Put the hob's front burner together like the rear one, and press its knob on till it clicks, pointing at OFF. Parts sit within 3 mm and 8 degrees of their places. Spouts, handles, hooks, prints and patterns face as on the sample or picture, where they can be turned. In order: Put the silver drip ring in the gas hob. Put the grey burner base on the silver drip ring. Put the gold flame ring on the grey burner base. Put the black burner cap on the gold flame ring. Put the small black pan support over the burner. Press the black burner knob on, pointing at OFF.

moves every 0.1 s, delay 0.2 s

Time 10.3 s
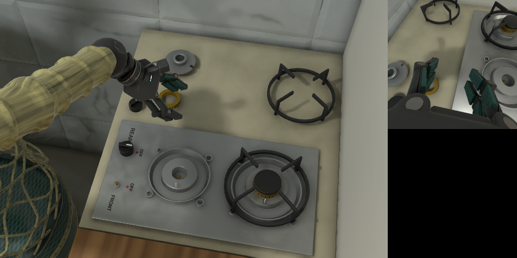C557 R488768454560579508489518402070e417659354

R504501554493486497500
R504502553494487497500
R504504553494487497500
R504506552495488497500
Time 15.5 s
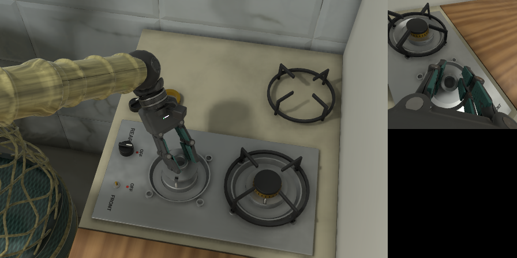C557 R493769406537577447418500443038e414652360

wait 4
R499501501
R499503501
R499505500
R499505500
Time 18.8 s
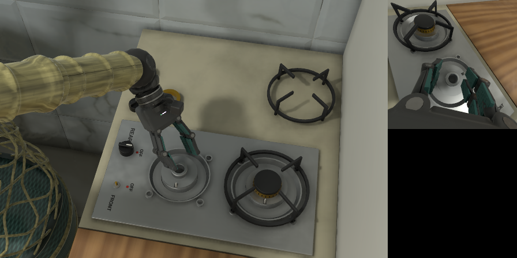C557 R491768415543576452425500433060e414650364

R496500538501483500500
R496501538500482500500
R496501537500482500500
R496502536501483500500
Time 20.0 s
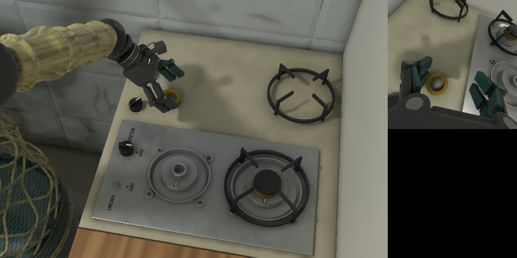C557 R486775464563578494491500400092e422655378

hold
hold
hold
hold
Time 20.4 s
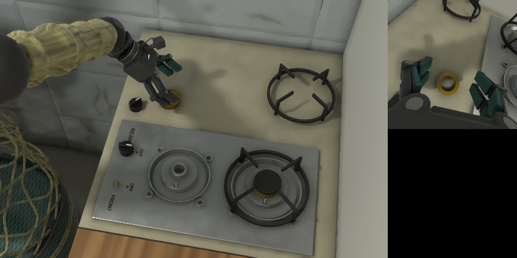C557 R486776468563578496494500400092e423656380

R500505500
R500510500501499500488
R501514500
R500515499
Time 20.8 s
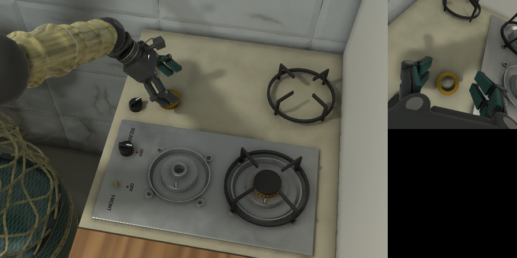C557 R486778468563578496494500400092e424658380

R500513500
R500510500
R500507500
hold
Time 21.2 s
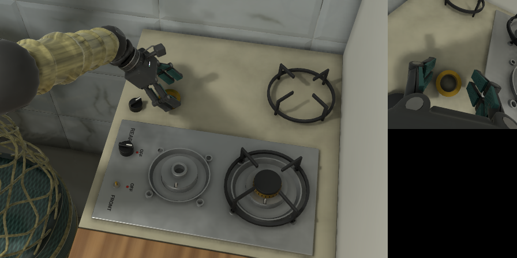C557 R486783468563578497495501400080e427662380

hold
R499500501500500500468
hold
R500500500
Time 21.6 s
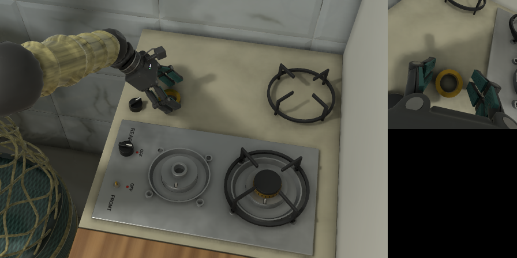C557 R486785467563578497495501400080e427662380

hold
R500498500
R500491500
R500481499
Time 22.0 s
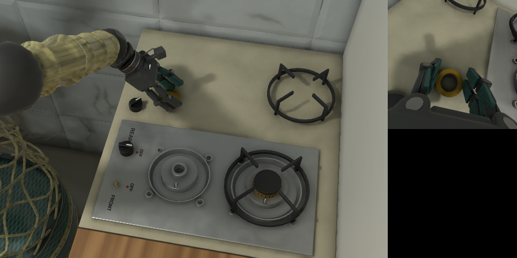C557 R486785467563578497495501400058e427662380

R501469493500497500500
R502461485500495500500
R504464471500493500500e474477462
R506473460500491500500
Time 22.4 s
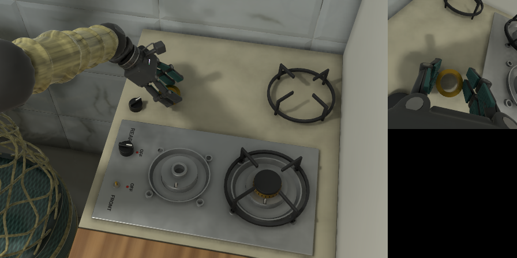C557 R486776466563578499498500400058e421655374

R507485453500490500500
R507494450500491500500
R507499449500491500500
R507501450499491500500
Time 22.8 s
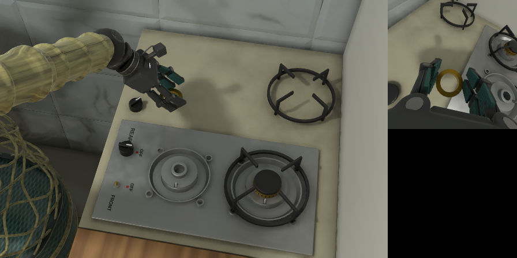C557 R489766448563578507511501401058e410652353

R507503449499491500500
R507504450500491501500
R507505453500492501500
R506506457500493500500
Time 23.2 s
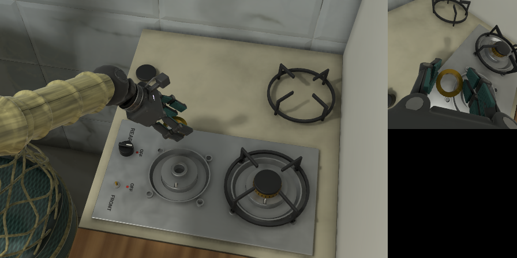C557 R491767427561578515524500403058e400654333

R504506468
R503505479499498500500
R502502490499499500500
hold
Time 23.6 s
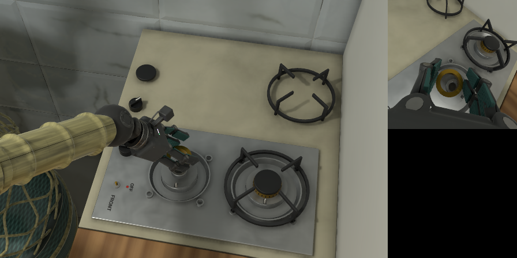C557 R493770410559578521533501405058e394657324

hold
hold
hold
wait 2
R499501500
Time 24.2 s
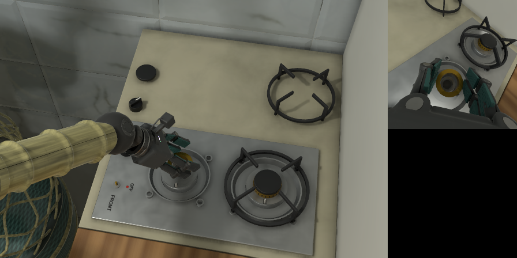C557 R494770409559578521533500406058e393657323

R498503500
R498504500
R498504500
R499505500
R499505500
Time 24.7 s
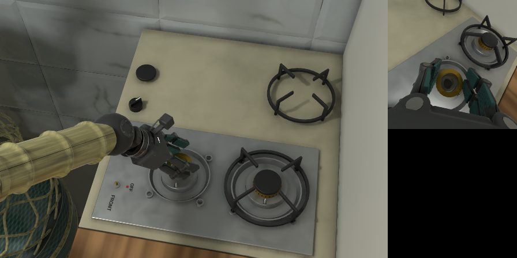C557 R493771408559578521533500406058e394658322

R500504500
R500504501
R500504501
R499505500
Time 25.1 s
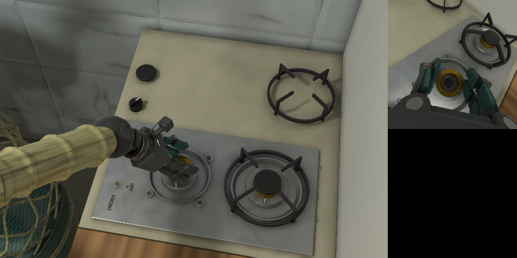C557 R493774408559578521533500406058e395660322

R499505500
R500505500
R500504501
hold
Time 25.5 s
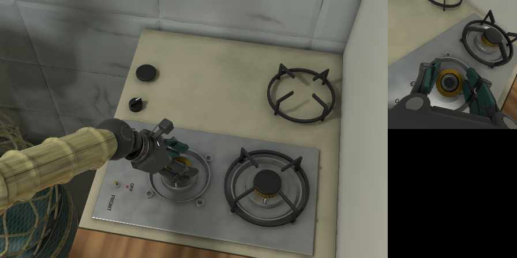C557 R493776408559578521533500406058e396662321

R500501500500500500516
R500501500
hold
hold
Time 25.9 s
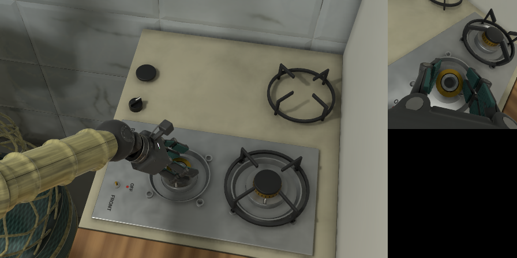C557 R493777408559578521533501406066e396663321

hold
hold
R500490501
R498480505
R493477522500499500500
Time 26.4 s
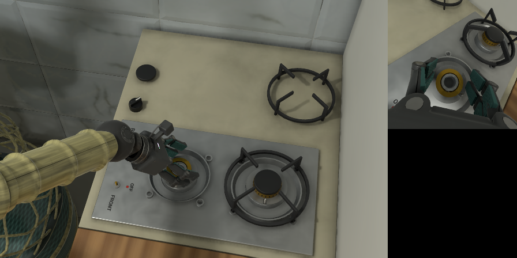C557 R493777408559578521533500406074e395661321

R488482539500498500516
R486491549499498500500
R484497553499497500500
R483500555500497500500
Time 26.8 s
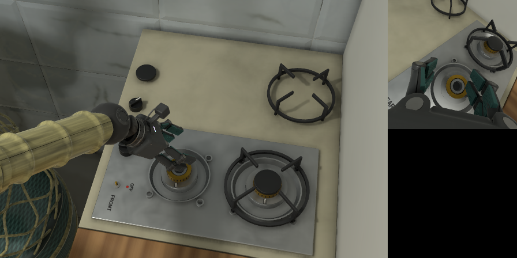C557 R490768420559578522535500406082e397655329

R483501554500498500500e521496534
R483500554500497500500
R483499556500497501500
R483500555500497501500
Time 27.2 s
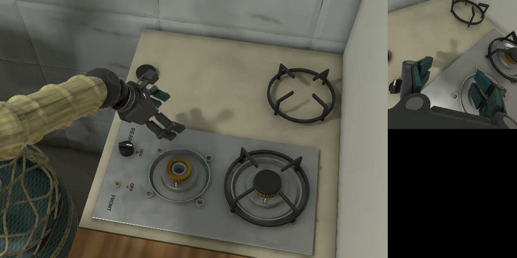C557 R483768443558578523538499407090e406653344

R484502554500497500500
R484506553501497500500
R483509554501497500500
R484513552500497500500
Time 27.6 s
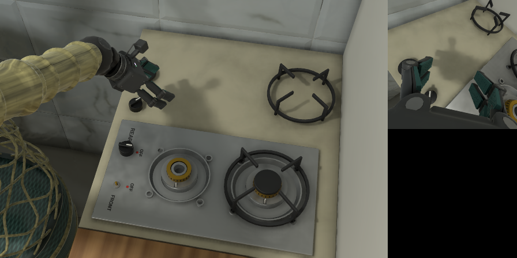C557 R476769466557579525542499409090e415653361

R485515548
R489514535500499500500
R493510523
R496505510
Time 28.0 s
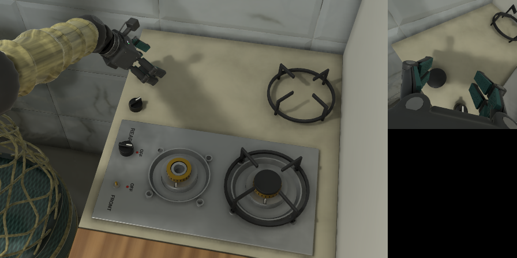C557 R470774488555579527544499410090e424657378

R499501503
hold
R500500500
hold
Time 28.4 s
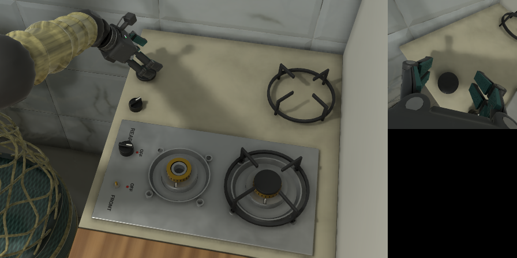C557 R468776492556579527545499411090e425659380

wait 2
R501504500500499500500
R501509500500499500488
R501513500
R501513500
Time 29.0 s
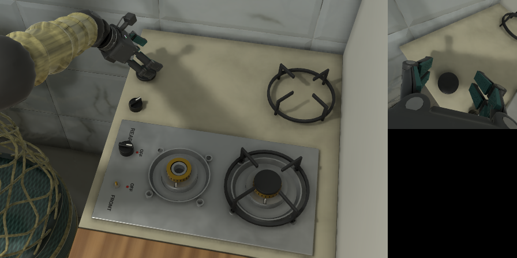C557 R469777492555579528546499411090e426660380

R501512500
R500509500e504505503
R500506500e502502502
hold
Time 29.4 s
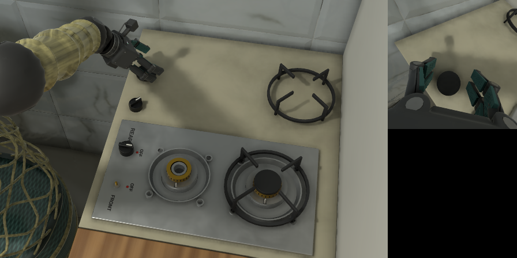C557 R469783492555579528546499411078e428664381

R500501500
R500500500500500501467
hold
hold
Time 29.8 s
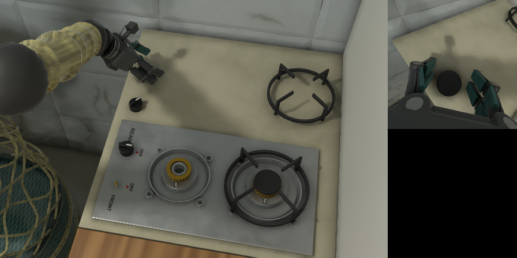C557 R469784491555579528546500411078e429664381

hold
R500498500
R500490500
R500480499
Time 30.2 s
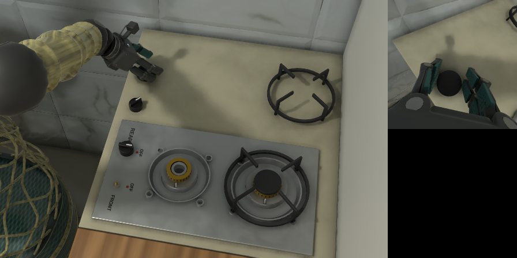C557 R469784492554579528546500411057e428664381

R502467492500502500500
R505460483500505500500
R510464469500506500500
R513475459500506500500
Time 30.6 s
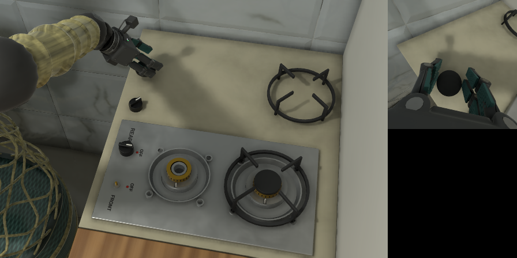C557 R470774489555579527544500410057e422655377

R515485451500506500500
R516492449500507500500
R516497450500507500500
R516499450500507500500e485499469
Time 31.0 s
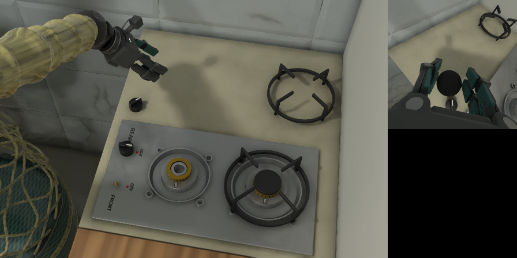C557 R475764471557579522536500407057e413650361

R516500449499508500500
R515500448499508500500
R515500448500507500500
R516501449500507500500
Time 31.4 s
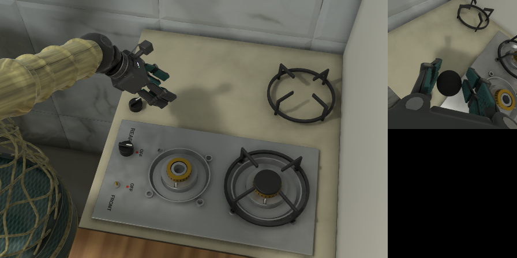C557 R482764449559579515525500403057e406650348

R516502449499507500500
R516504450499507500500
R515506451500507500500
R514507454500506500500
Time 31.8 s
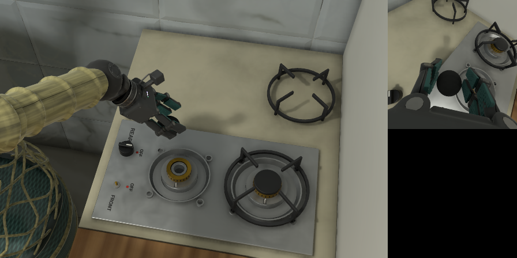C557 R488765427560579510515500401057e400653335

R511506465
R507504478499502499500
R503502490
hold
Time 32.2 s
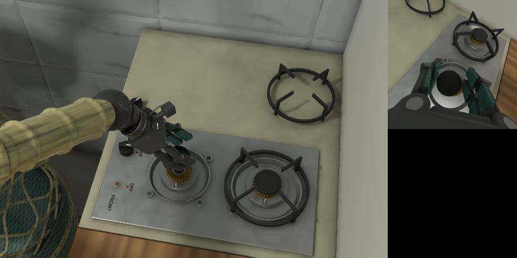C557 R494767409561579506509501400057e396657326

hold
hold
hold
hold
hold
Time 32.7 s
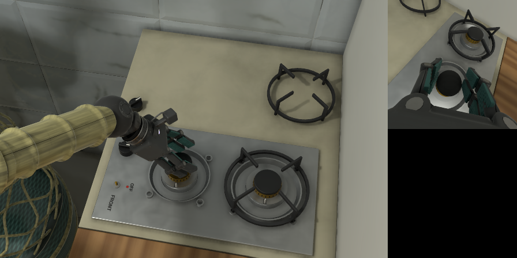C557 R494768408562579505508500400057e396657326

R499500500
R499502501
R498504501
R498505501
R499505500500500501500
R499505500
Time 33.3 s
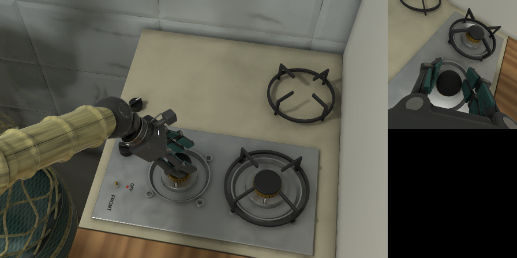C557 R493770408562579505508500400057e397658326

R499505501
R500505501
R500505500
R500505500
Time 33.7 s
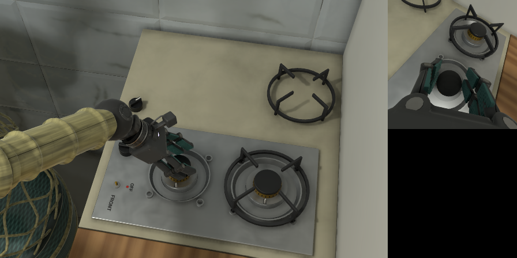C557 R493772408561579505508500400057e398659326

R499504500
hold
R500500501500500500515
hold
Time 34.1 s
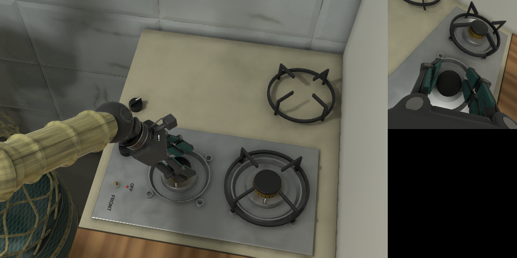C557 R493774408561579505508500400057e399660326

R500500500
hold
hold
hold
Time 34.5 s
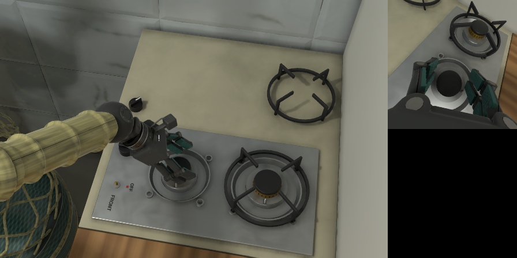C557 R493774408561579505508500400072e399660326

R500490501
R503479503500499500500
R513471511500496499500
R525471521500493498484
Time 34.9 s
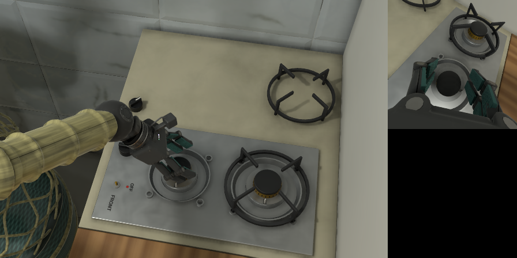C557 R494769408561579505508500400072e397657326

R536480529500491498500
R541492533500490498500
R543498535501490498500
R544500535501490497500
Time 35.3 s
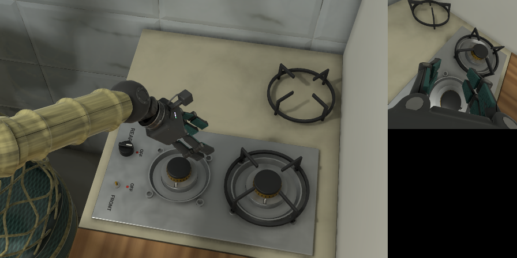C557 R508761419562578513521500402056e402655335

R544500536501489497500
R544500535501488497500
R544500534501488497500
R543501534501489497500
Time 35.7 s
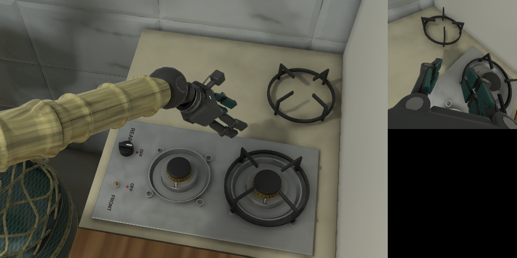C557 R527761434561576523536500407056e415662346

R543503534501489497500
R544504534501490498500
R543507533502491498500
R540509531502492498500
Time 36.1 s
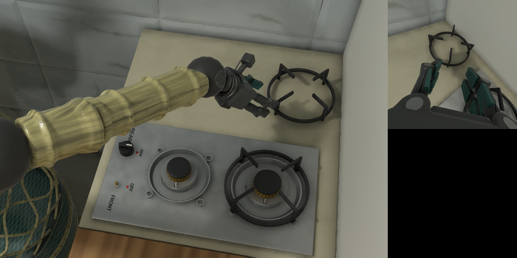C557 R545762449558574534551500414056e428677354

R530508524501494498500
R520505516501497498500
R509503507
R503501502500500499500
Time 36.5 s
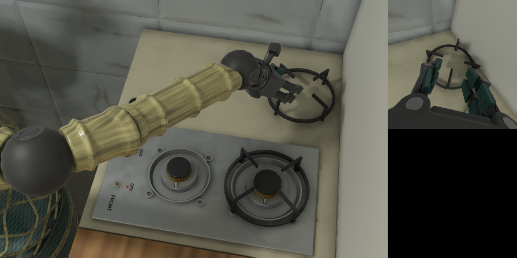C557 R559765459556572540558500419056e437693361

hold
hold
hold
hold
R500506499500499500500
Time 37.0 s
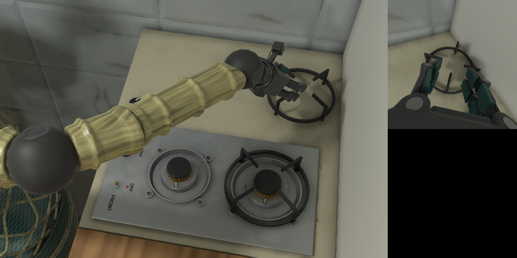C557 R560765460557572540558500419056e437694362

R500513499
R500518500
R500519501500500500474
R500518501
R500516499
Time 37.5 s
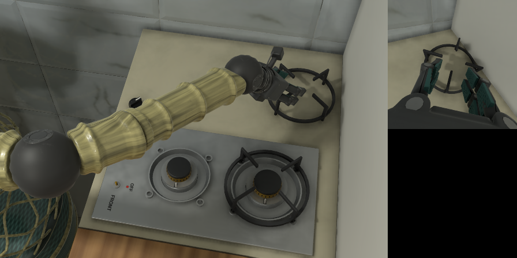C557 R560771460556572541559500419056e438697362

R500512499
R499507500
R500503501
R500501500
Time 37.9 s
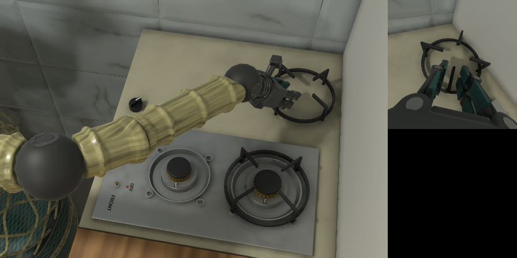C557 R560777459556572541559500419030e439700362

hold
R500500500500500500470
hold
hold
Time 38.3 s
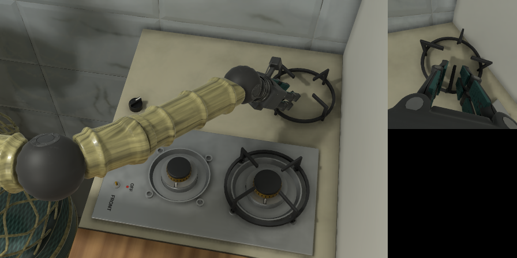C557 R560778459556572541559500419030e439700363

hold
hold
hold
R499498500
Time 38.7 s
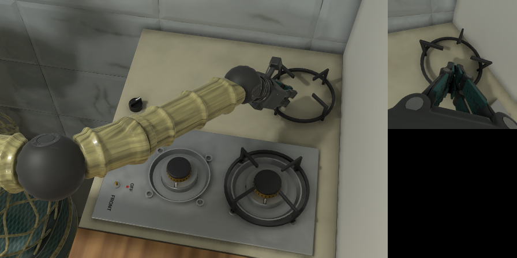C557 R560778459556572541559500419005e439700363

R499490500
R499478500
R494464496
R486456490
R475459481
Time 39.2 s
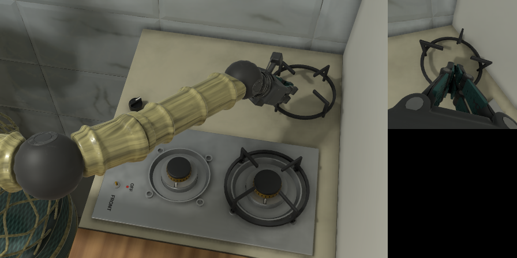C557 R558767458556572540559500419005e438696361

R466470474e475466467
R460481469
R458489467501501500500
R457495467
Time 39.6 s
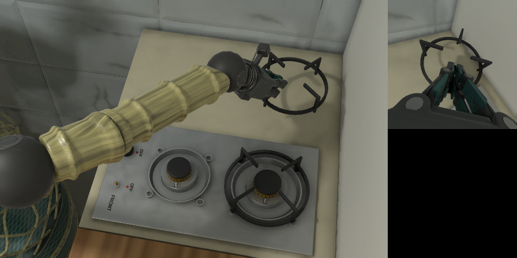C557 R546756449556572540559499419005e427682348

R456499467
R455500466
R456500466
R456500467
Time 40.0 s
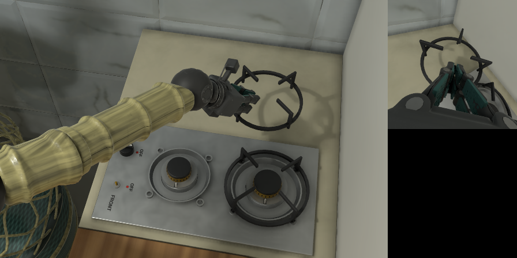C557 R527755435557572540558500418005e413672333

R456500467
R456500467500501500500
R456500466
R456500467
